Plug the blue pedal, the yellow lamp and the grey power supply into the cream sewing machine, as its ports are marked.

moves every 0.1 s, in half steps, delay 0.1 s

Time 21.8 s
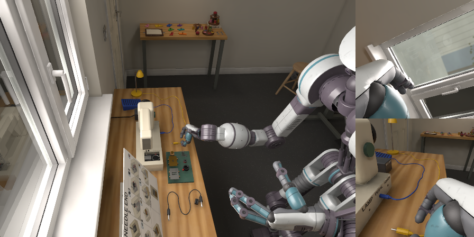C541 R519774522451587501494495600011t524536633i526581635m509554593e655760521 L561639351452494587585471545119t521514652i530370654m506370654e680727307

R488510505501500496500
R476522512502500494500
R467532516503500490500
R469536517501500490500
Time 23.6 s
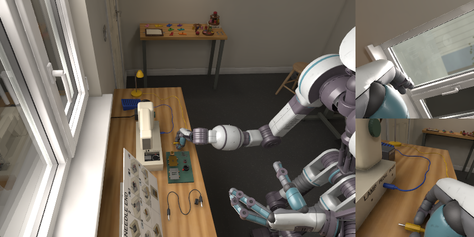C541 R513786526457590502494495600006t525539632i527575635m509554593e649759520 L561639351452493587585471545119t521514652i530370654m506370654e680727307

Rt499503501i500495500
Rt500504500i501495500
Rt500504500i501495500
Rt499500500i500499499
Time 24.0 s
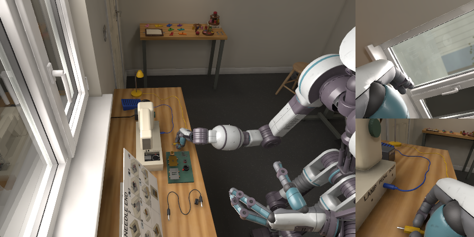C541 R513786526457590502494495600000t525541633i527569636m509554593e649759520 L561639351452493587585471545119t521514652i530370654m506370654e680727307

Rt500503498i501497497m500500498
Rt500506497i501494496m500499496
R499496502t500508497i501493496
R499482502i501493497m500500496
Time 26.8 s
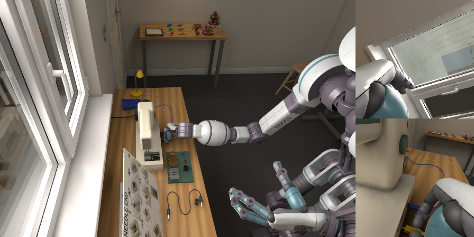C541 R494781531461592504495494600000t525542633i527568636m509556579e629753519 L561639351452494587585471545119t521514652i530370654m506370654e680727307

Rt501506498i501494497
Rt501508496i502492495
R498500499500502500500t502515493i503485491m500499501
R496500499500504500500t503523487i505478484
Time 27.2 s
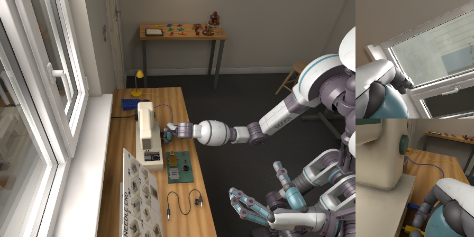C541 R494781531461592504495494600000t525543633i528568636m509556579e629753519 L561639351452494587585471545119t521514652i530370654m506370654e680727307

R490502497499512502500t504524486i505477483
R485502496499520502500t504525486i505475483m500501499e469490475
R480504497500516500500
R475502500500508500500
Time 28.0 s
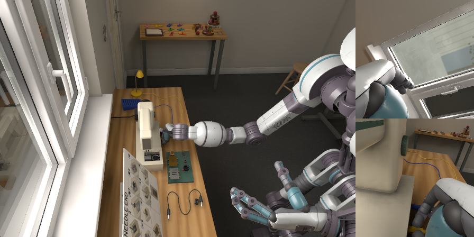C541 R491781530461592508506494600000t520544632i527568637m509556579e623751516 L562638351452493587585472545119t521514652i530370654m506370654e680727307

hold
hold
R490504499501496498500
R496502501501494498500
R499500502501492498500
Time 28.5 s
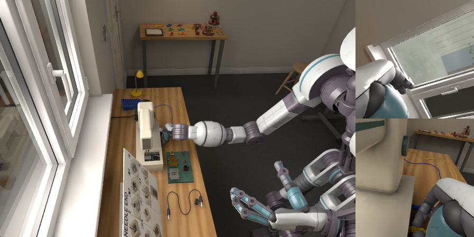C541 R491781530461592507505494600000t520544632i527568637m509556579e623750517 L562638351452493587585472545119t521514652i530370654m506370654e680727307

R502500501500494500500
hold
hold
Rt506524486i506476482m500500499
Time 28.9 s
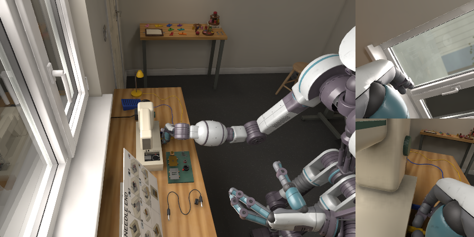C541 R491781530460592506501494600000t522544633i527568637m509556579e625751519 L561639351452494587585471545119t521514652i530370654m506370654e680727307

hold
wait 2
Rt503515492i503484490
Rt501503499i501497499
Rt500499500i499500500
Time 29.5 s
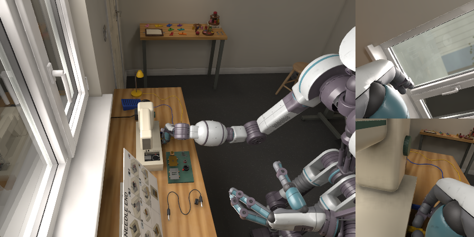C541 R491781530461592506501494600000t522544633i528568637m509556578e625751519 L561639351452494587585471545119t521514652i530370654m506370654e680727307

Ri499501500
Rt500499500i499501500
Rt500498500i500501500
Rt500495500i499504499
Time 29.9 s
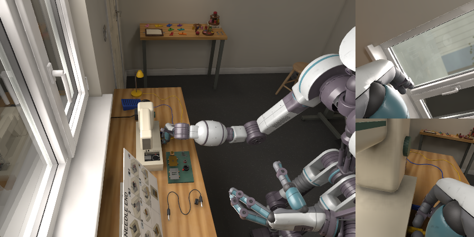C541 R491781530461592506501494600000t522543633i527570637m509556578e624751519 L561639351452494587585471545119t521514652i530370654m506370654e680727307

Rt501492500i499511498m500499506
Rt502492501i499514498m500499507
Rt502496500i499507499m500500507
Rt501500500i500501500m500500507
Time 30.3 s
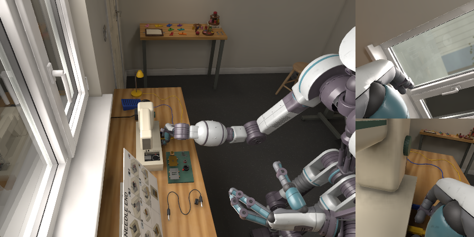C541 R491781530461592506501494600014t523534633i526582635m509555584e624751518 L561639351452494587585471545119t521514652i530370654m506370654e680727307

Rt501502500m500500507
Rm500499505
hold
Rm500500501
hold
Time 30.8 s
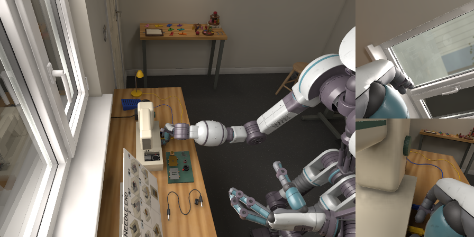C541 R491781530461592506501494600011t524536633i526581635m509555592e624751518 L561639351452494587585471545119t521514652i530370654m506370654e680727307

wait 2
R508484502t500498500i500501500
R517466505498498499500
R527442507500488500500
R534428505499476502500e536504551
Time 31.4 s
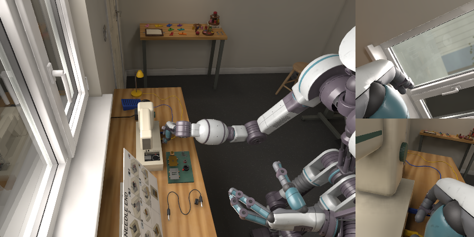C541 R493776531461592505500495600013t524535633i526582635m509555592e625751519 L561639351452493587585471545119t521514652i530370654m506370654e680727307

R541428494499466502500
R545440477499462502500
R546462450498462501500
R547482426497462503500e553510527
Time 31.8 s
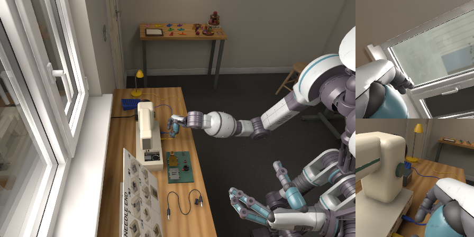C541 R502762527459591496476494597013t524534633i526582635m509555592e634752530 L561638351452493587585471545119t521514652i530370654m506370654e680727307

R548496411497462503500e554510523
R552500406497460503500e553508520
R552500404498458501500e549504517
R552500404498458501500e545502518
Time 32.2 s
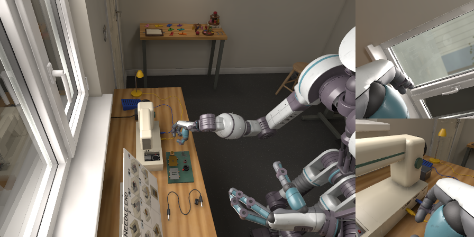C541 R512761508461591484451494587013t524534633i526582635m509555592e645754534 L561639351452493587585471545119t521514652i530370654m506370654e680727307

R550500404497460503500e538500520
R550502404495460503500e534500521
R549502401496460501500e526498519
R549498401496458501500e520496518
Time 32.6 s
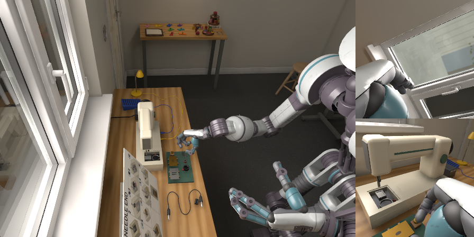C541 R523762488466590472428494569013t524534633i526582635m509555592e653755538 L561639351452493587585471545119t521514652i530370654m506370654e680727307

R549498401496458501500e516494519
R549502403496458501500e510496517
R547502403495460503500e504496516
R548510405496460501500e500494515
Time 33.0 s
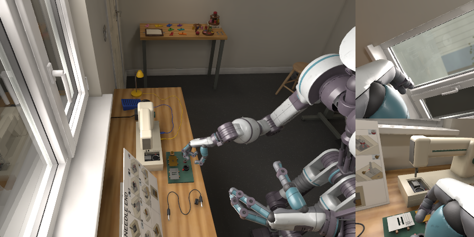C541 R533762467475589462411495546013t524534633i526582635m509555592e656754541 L561639351452494587585471545119t521514652i530370654m506370654e680727307

R546518407496458501500e498492516
R542530412496458501500e494492515
R538544419496460501500e494494515
R532548428494464500500e490494514
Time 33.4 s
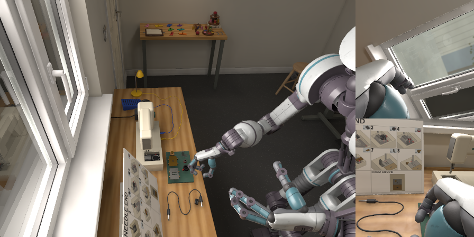C541 R543766448487589455402495519013t524534633i526582635m509555592e656753544 L561639351452494587585471545119t521514652i530370654m506370654e680727307

R523544446496472499500e489492511
R516534463496480499500e492494508
R507518481e495496505
R504508493498496499500
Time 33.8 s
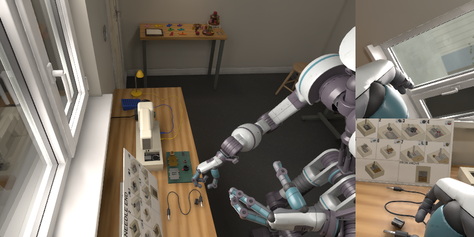C541 R548774438495588452400495501013t524534633i526582635m509555592e654752546 L561638351452494587585471545119t521514652i530370654m506370654e680727307

hold
hold
R492512492504500501500
R487524480506498500500
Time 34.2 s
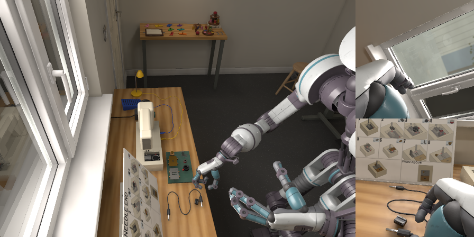C541 R548775437496587452400495500013t524534633i526582635m509555592e654751546 L561639351452494587585471545119t521514652i530370654m506370654e680727307

R482532473508498500500
R482534475510498501500
R490534483
R494530492
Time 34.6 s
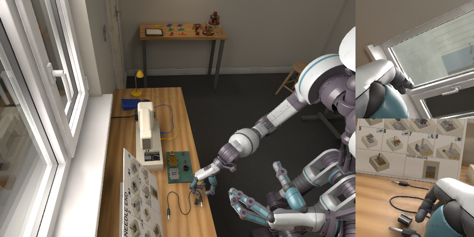C541 R545782433496590457400495498013t524534633i526582635m509555592e650753540 L561639351452494587585471545119t521514652i530370654m506370654e680727307

R499526498
R500522500
R500512500
hold
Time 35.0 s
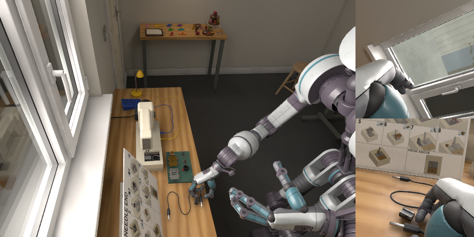C541 R545787432496590458400495498013t524534633i526582635m509555592e651754538 L561639351452494587585471545119t521514652i530370654m506370654e680727307

hold
hold
R500504500
R500506500
R500506500
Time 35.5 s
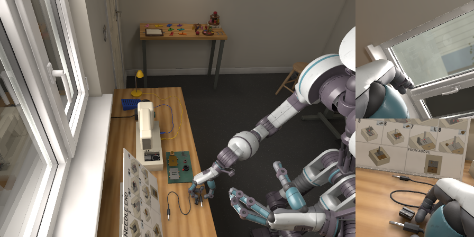C541 R544787432496590457400495499013t524534633i526582635m509555592e651754538 L561639351452494587585471545119t521514652i530370654m506370654e680727307

hold
hold
R500506500
R500510500
Rt499499501
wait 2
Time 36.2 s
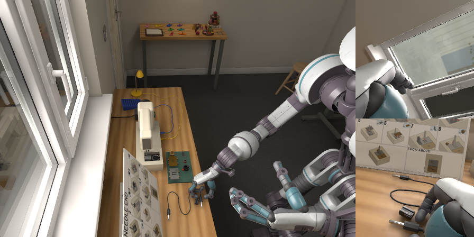C541 R545788432496590457400495498013t525535632i526582635m509555592e651754538 L561638351452494587585471545119t521514652i530370654m506370654e680727307

Rt499500501i500499500
Rt499504501i500495500
hold
Ri500495500
Ri501495500
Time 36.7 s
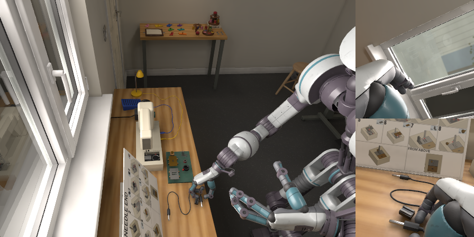C541 R545788432497590457400496498009t525537632i526578635m509555592e651754538 L561639351452493587585471545119t521514652i530370654m506370654e680727307

Rt499502501i501495500
Ri501495500
Rt498503501i500495500
Rt498503500i500495500
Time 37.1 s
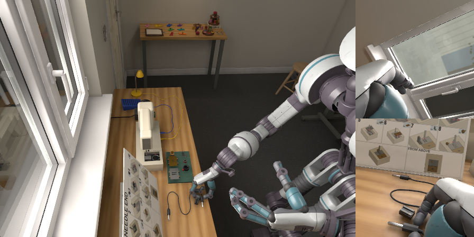C541 R545788432496590457400495499004t526539633i527572635m509555592e651754538 L561638351452493587585471545119t521514652i530370654m506370654e680727307

Rt499500500i500499500
Rt499503499i500497498m500500498
Rt499506497i501495496m500499496
R500506500t499508497i501494496
